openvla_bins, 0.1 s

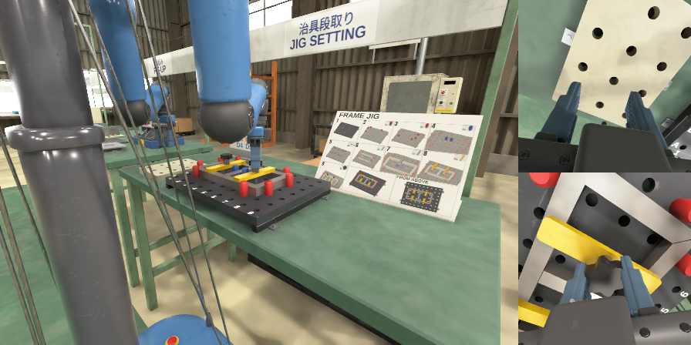R -11 -29 791, 0 96 29, -2 29 -96, 37. L -408 -126 1062, 0 96 28, 88 13 -45, 54. Base. Camera 306, 0 -96 -29

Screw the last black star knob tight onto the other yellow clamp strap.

128 128 128 128 166 140 75 128 128 128 128 128 128 147 128 128 128
